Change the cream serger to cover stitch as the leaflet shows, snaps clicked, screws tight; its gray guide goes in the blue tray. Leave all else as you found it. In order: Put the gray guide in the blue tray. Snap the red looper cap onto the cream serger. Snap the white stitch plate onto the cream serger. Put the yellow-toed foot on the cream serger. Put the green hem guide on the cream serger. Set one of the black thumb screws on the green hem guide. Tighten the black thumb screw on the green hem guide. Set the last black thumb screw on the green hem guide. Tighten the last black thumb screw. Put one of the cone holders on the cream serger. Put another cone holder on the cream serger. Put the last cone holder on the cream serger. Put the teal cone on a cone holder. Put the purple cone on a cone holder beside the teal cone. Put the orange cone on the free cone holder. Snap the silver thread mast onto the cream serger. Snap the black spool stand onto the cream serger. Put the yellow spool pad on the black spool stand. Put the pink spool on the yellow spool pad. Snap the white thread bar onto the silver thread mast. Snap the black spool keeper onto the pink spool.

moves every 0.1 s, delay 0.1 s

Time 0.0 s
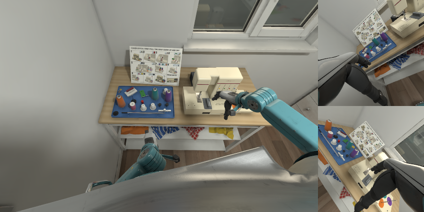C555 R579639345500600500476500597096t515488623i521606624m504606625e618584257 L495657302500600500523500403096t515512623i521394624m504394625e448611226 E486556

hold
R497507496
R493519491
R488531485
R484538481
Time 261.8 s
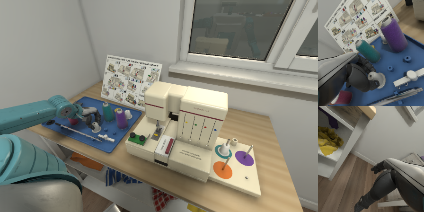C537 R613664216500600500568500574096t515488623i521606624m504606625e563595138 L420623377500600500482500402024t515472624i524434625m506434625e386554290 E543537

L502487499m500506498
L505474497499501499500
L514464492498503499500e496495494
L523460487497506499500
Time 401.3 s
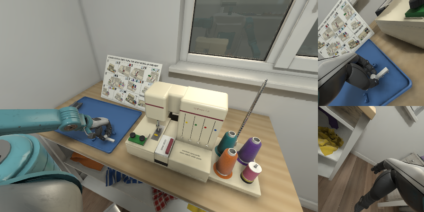C537 R613664216500600500568500574096t515488623i521606624m504606625e563595138 L438627362500600500463500407012t516467625i524441626m507440626e386544292 E543537

Lt500492497i499502498m500503498
Lt501491497
Li499502499m500504499
Li499503499
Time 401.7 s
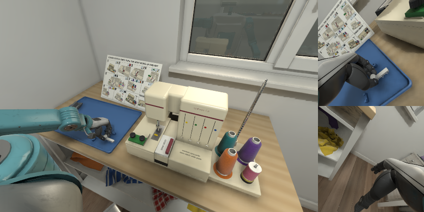C537 R613664216500600500568500574096t515488623i521606624m504606625e563595138 L438627361500600500463500407011t515466624i524441625m507439625e386544292 E543537

hold
Li499504499
L500498500
L501487500500501500500m500505498
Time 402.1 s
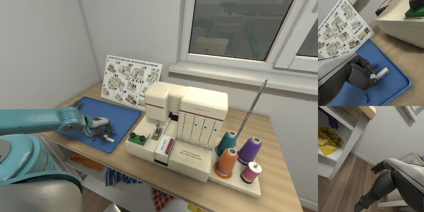C537 R613664216500600500568500574096t515488623i521606624m504606625e563595138 L438627361500600500463500407011t515466624i524441625m507439626e385544292 E543537

L503474499e497492491
L510462497500502500500e497490490
L517455496500504499500e498489492
L520451495499505499500t501492498
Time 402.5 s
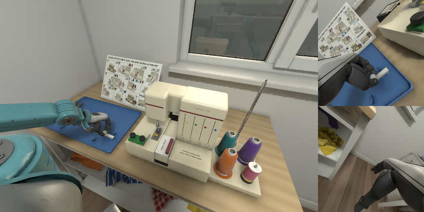C537 R613664216500600500568500574096t515488623i521606624m504606625e563595137 L441614361500600500461500408011t515466624i524442625m507440625e385539288 E543537

L521450495499505499500t501491498i499504499
L522450494499505499500m499506497
L523450495499506499500e501498505
L524451495499506499500i499505498e503501511
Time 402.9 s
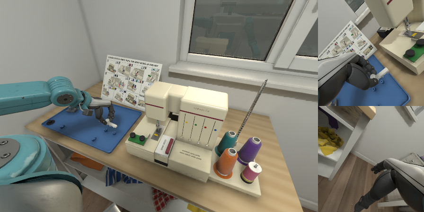C537 R613664216500600500568500574096t515488623i521606624m504606625e563595137 L448596359501600499455500411010t515466624i524442625m507440625e385536288 E543537

L525452494499505498500e505500515
L528454494498505499500e508500524
L532456494498506499500e512501532
L536459494499506499500e517500538
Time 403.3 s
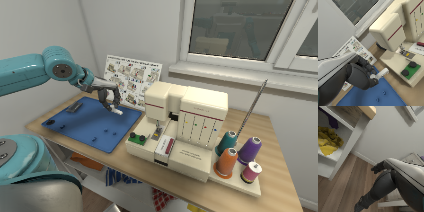C537 R613664216500600500568500574096t515488623i521606624m504606625e563595138 L461572356502600497447499415010t515466624i523442625m506440625e388536298 E543537

L538462493499505500500t502490497i500504499m500505498e522500543
L541465493499505500500e529502548
L544467493499505499500
L547471492499505500500
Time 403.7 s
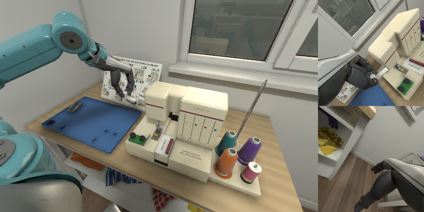C537 R613664216500600500568500574096t515488623i521606624m504606625e563595138 L478557353503600496440498420010t516466624i524442625m506440625e400537318 E543537

L549475492500505500500
L550478492500505500500
L551481493500505500500
L552483493500504501500e558492529
